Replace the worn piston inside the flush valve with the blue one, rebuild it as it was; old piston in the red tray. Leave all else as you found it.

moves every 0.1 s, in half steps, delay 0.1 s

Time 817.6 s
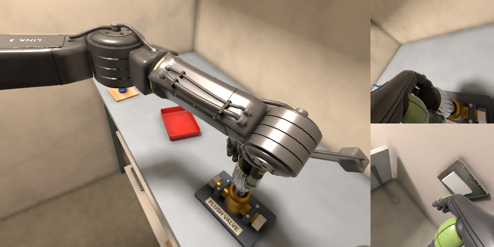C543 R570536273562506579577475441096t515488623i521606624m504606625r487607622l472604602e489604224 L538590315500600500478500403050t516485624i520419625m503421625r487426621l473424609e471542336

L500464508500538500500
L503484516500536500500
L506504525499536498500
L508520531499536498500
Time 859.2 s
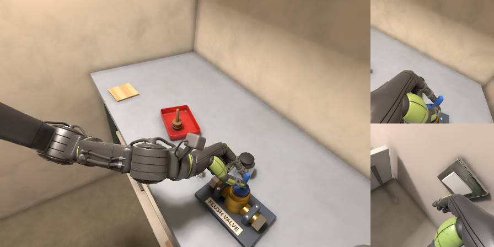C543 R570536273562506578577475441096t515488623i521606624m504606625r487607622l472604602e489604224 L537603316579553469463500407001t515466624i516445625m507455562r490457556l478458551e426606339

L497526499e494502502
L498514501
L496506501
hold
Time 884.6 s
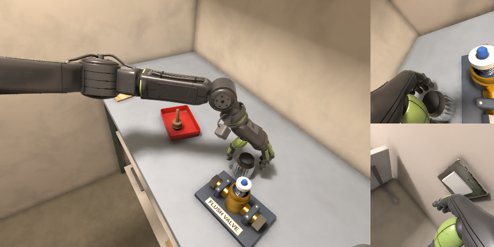C543 R570536273562506578577475441096t515488623i521606624m504606625r487607622l472604602e489604223 L550621344500600500404500527076t515498624i521408625m504407625r487407621l473407608e452567359

L497520499t500502500i500498500
L497506499
Lt500502500
hold
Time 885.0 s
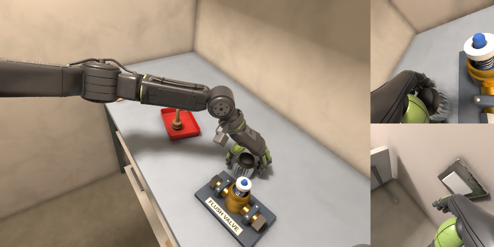C543 R570535273562506578577475441096t515488623i521606624m504606625r487607622l472604602e489604224 L550625343500600500404500527076t515498624i521408625m504407625r487407621l473406608e452569358

hold
Lt500494500i500506500m500506500r500506500l500505502
Lt500488500i500512500m500512500r500512500l500511502
Lt500488500i500512500m500512500r500512500l500512501
Lt500489500i500512500m500512500r500512500l500511500
Lt500490500i500507500m500510500r500510500l500508499
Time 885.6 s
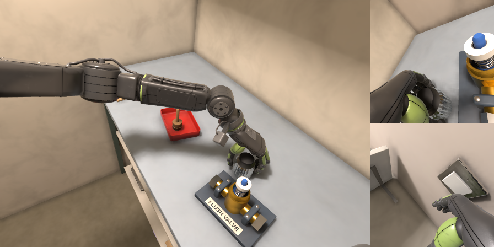C543 R570536273562506578577475441096t515488623i521606624m504606625r487607622l472604602e489604224 L550625343500600500404500527055t515488624i521418625m504419625r487418621l473419610e452569358

Lt500496500i500502500m500501500r500504500l500502500
Lt501483498i499507499m500502499
Lt502470494i499514498m500505498
L497496499t502467492i499517497m500508498
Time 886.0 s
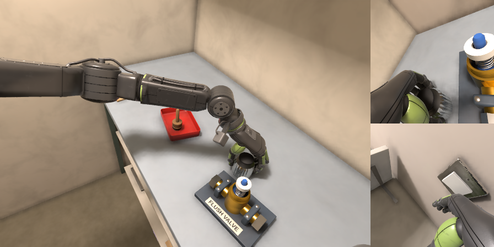C543 R570536273562506578577475441096t515488623i521606624m504606625r487607622l472604602e489604224 L550625344500600500404500527052t515487625i521420626m504420625r487424621l472422609e452569358

L498486501500498500500t503467491i500520496m500512497r500502500l500503500
L499470498500494500500i500521496r500504500l500504500
L498448494500486500500t502468492r500503500
L494432489500478500500i499522496
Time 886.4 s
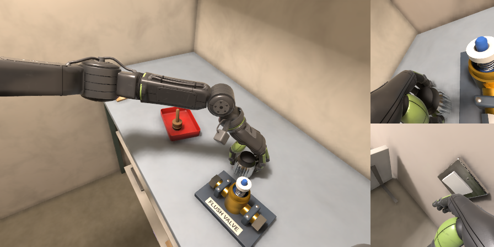C543 R570536273562507578577475441096t515488623i521606624m504606625r487607622l472604602e489604224 L550623344500600500403500525050t515485624i521419625m504420625r487426621l472424609e452568359

L490420480500470500500
L485418467500466500500
L482420457500466500500
L480426450500466500500
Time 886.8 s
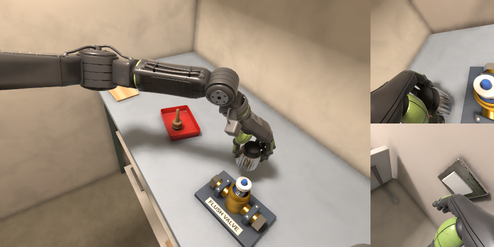C543 R570535273562506579577475441096t515488623i521606624m504606625r487607622l472604602e489604224 L547605338500600500400500501050t515485624i521419625m503420625r487427621l472426609e451562363

L478434444500466500500
L476444438500466500500
L475460434499466503500e531482471
L475474434499468503500e532486467
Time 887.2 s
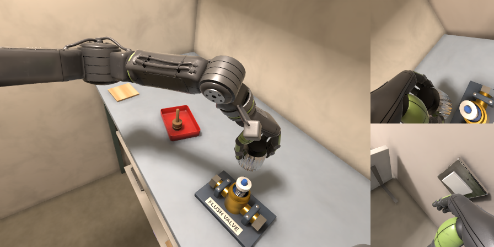C543 R570536273562506578577475441096t515488623i521606624m504606625r487607622l472604602e489604224 L544593328501600501402501478050t515485624i521419625m503420625r487427621l472426609e454559361

L479484446500476500500e525494471
L483492459500484500500
L490496480501492502500
L494498494
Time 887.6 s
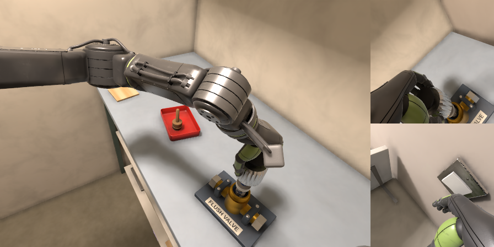C543 R570536273562506578577475441096t515488623i521606624m504606625r487607622l472604602e489604224 L539590316500600500409501460050t515485624i521419625m503420625r487427621l472426609e459557355

hold
hold
L495502504
L493508504
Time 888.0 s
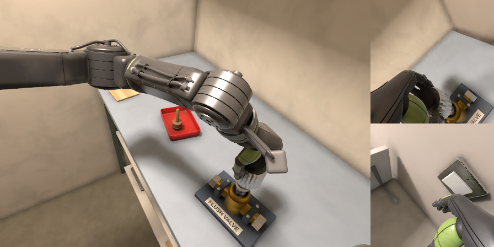C543 R570536273562506579577475441096t515488623i521606624m504606625r487607622l472604602e489604224 L539591315500600501409500459050t515485624i521419625m503420625r487427621l472426609e459557355

L493514504
L496516501
L498522501
L497528499
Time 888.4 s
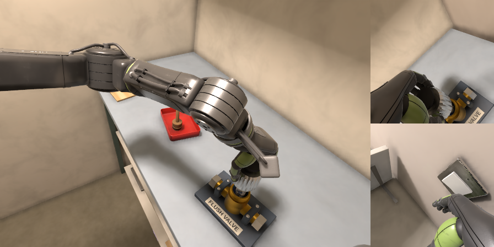C543 R570536273562506579577475441096t515488623i521606624m504606625r487607622l472604602e489604224 L538595316500600501409500459050t515485624i521419625m503420625r487427621l472426609e458560355

L496532501
L496532501
L498530501
L497528499
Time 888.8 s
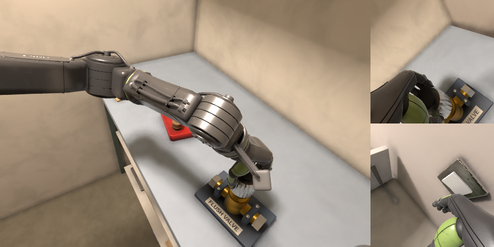C543 R570536273562506578577475441096t515488623i521606624m504606625r487607622l472604602e489604224 L538603316499600501409500459050t515485624i521419625m503420625r487427621l472426609e457564355

L497520499
L497512499
L496504501
hold
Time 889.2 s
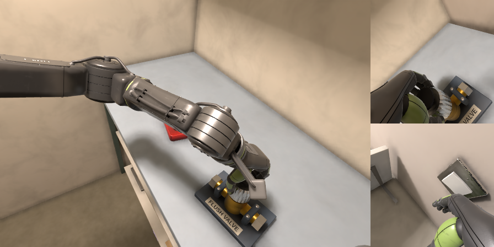C543 R570535273562506578577475441096t515488623i521606624m504606625r487607622l472604602e489604223 L538606315500600501409500459050t515485624i521419625m503420625r487427621l472426609e456566354

hold
L498500501500508500500
L499500498500522500500e492492515
L499500498498552501500
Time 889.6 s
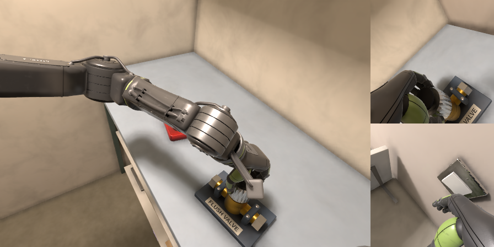C543 R570536273562506579577475441096t515488623i521606624m504606625r487607622l472604602e489604223 L538606315500600501407501463050t515485624i521419625m503420625r487427621l472426609e456566355

L500500500498580501500
L500500500499592498500
L499500498499592498500e487476525
L499500498499586498500e503456516
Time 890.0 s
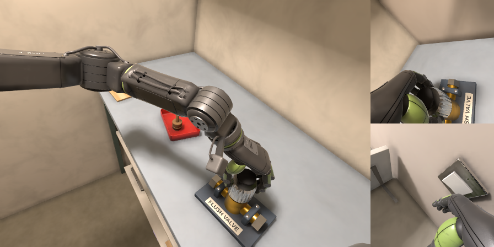C543 R570535273562506579577475442096t515488623i521606624m504606625r487607622l472604602e489604224 L538607315500600501402500521050t515485624i521420625m503421625r487427621l472426609e451564362

L502500499499580498500e513466500
L502500499500578500500
L501500497500578500500
L501500497499582498500
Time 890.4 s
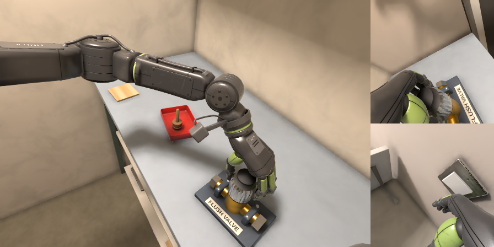C543 R570535273562506578577475441096t515488623i521606624m504606625r487607622l472604602e489604224 L538607316499600501432499573050t516486624i521420625m503421625r487427621l472426609e453557362

L501500497499580498500
L501502497500578500500t499467491m501511498
L499502498500568500500
L499502496500552500500
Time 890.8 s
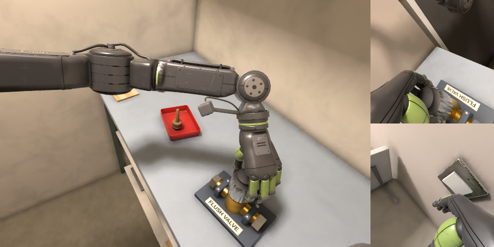C543 R570535273562506578577475441096t515488623i521606624m504606625r487607622l472604602e489604224 L539606316500600501483499599050t517486624i521420625m504421625r487427621l472426609e463557349

L499502496500530500500
L497502497500512500500
hold
Lt498467492m501510498
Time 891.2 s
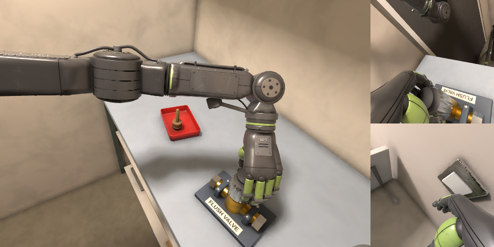C543 R570535273562506579577475441096t515488623i521606624m504606625r487607622l472604602e489604224 L539606316500600500502500600050t517486624i521420625m504421625r487427621l472426609e469553338

L497496499
hold
hold
hold
hold
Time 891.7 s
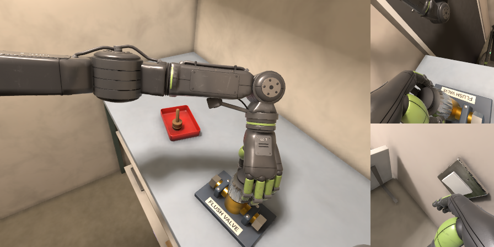C543 R570535273562506578577475441096t515488623i521606624m504606625r487607622l472604602e489604223 L539606316500600500502500600050t516486624i522420625m505421625r487427621l472426609e469553338

L496496499
hold
hold
L497496499
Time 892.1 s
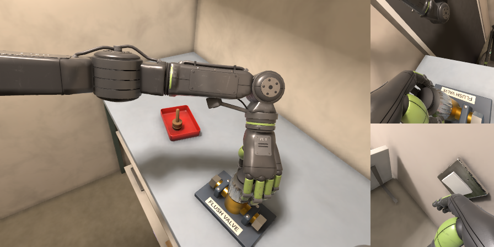C543 R570536273562506578577475441096t515488623i521606624m504606625r487607622l472604602e489604223 L539606316500600500502500600050t515486624i522420625m504421625r487427621l472426609e469553339

L497498499t500478496i499514498m500508498
L499500498500498500500t500495500i500503500m500502500
L501502497500494500500t500501500i500498500m500498500r500498500l500498500
L499500498500486500500t500503500i500496500m500496500r500496500l500496500
L497500499500474500500t500507499i500493500m500493500r500491500l500491500
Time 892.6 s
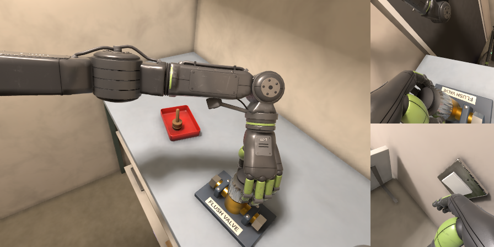C543 R570535273562506578577475441096t515488623i521606624m504606625r487607622l472604602e489604223 L539606316500600500500500600053t515488624i522419625m504420626r487427621l472425609e469553339

L496498499500450500500t500510500i499490500m500492500r500486500l501489500e458518574
L494496500500430500500t500507500i499496500m500495500
L494496500498424501500t500502500i499500500l501496500
L496494499497424499500t500498500
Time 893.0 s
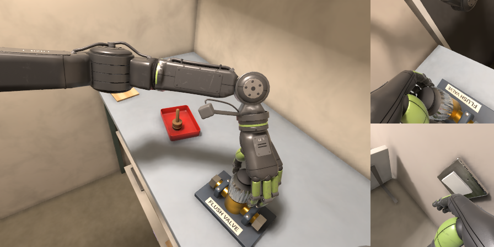C543 R570536273562506579577475441096t515488623i521606624m504606625r487607622l472604602e489604223 L539607316499600501466499594071t515496624i521410626m504412626r487414622l473414609e461557353

L497496499500422500500l500498500
L497498497500422500500l499497499e477476534
L497496497498426501500
L497496499498428501500
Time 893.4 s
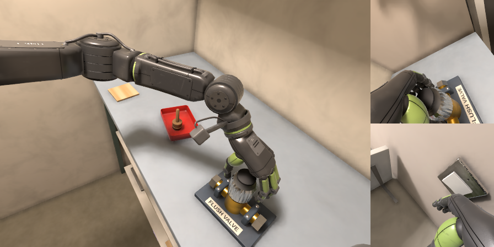C543 R570536273562506579577475441096t515488623i521606624m504606625r487607622l472604602e489604223 L539607316500600501416499554068t515495624i521412626m504412626r487412621l473411609e452554365

L497498499498424501500
L496500499500418500500e516496484
L497500499501412502500
L499498498501402502500
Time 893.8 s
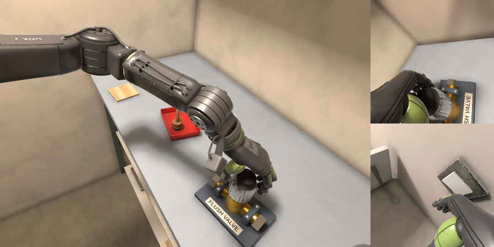C543 R570535273562506578577475441096t515488623i521606624m504606625r487607622l472604602e489604224 L538607316500600500400500498068t515495624i521412626m504412626r487412621l473413610e455553362

L497498499501396502500e547508437
L497498499500392500500
L498500501501392502500
L496502499501392504500e549502403
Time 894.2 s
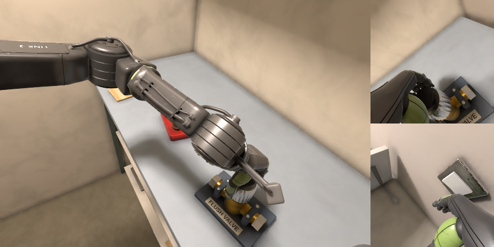C543 R570536273562506578577475441096t515488623i521606624m504606625r487607622l472604602e489604223 L539606315501600500424500435068t515495624i521412626m504412626r487412621l473413610e462555352

L494500500501396502500e547484403
L494498500501412502500e536476415
L494498500501436502500
L494496502501466502500
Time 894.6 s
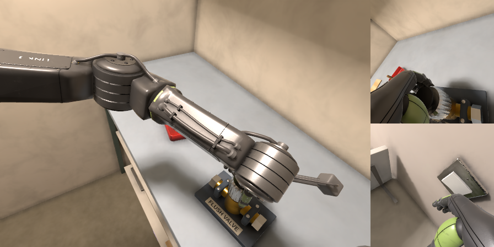C543 R570536273562506578577475441096t515488623i521606624m504606625r487607622l472604602e489604224 L538607315500600500488500401068t515495624i521412626m504412626r487412621l473413610e471553333

hold
L496498501
hold
Lt500491500i500507500m500508500r500509500l499504499
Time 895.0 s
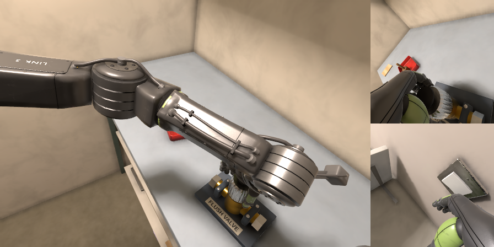C543 R570536273562506578577475441096t515488623i521606624m504606625r487607622l472604602e489604224 L538607316500600500503500400068t515495624i521412626m504412626r487412621l473413610e473553328

L498498501500502500500t500487500i500511500m500512500r500512500l499508499
L498498501500508500500t500488500i500511500m500512500r500512500l500508499
L498498501499518498500t500501500i500500499m500499500r500503500l500502499e499492517
L497496499499534498500t501491499i500504499m500500499l500499500
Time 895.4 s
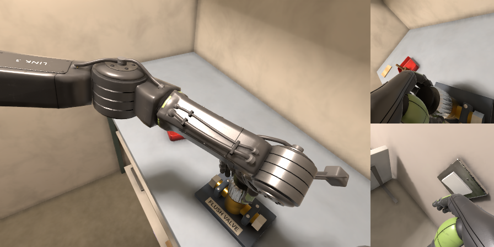C543 R570536273562506579577475441096t515488623i521606624m504606625r487607622l472604602e489604224 L538607316500600501499501400053t515487624i521418626m504420626r487424622l472421609e472552330

L499496498499562498500t502477496i500511499m500504498
L500498500499586498500t502469493i500517498m500509498
L498496501499594498500i500518498e466486584
L500496500500598500500t504469492i500521497m500513498r500503500l500504500
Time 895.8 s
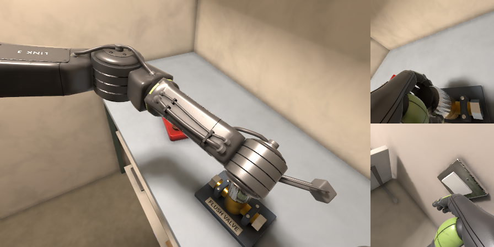C543 R570536273562506579577475441096t515488623i521606624m504606625r487607622l472604602e489604223 L538607315500600500458500409051t514484624i521417625m504419625r487422622l472420609e468551341

L502496499500598500500r500504500
L502496499497596499500e456486568
L501496497497596499500
L501494496499594498500
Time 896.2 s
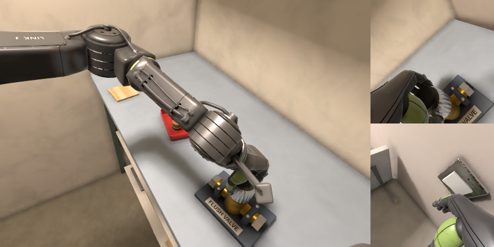C543 R570536273562506579577475442096t515488623i521606624m504606625r487607622l472604602e489604223 L538607316499600501408500460050t514484624i521419625m503420625r487425622l472423609e460548358

L501494496499584496500e474488531
L501494496497576497500
L503494495497572499500
L503494495499568498500
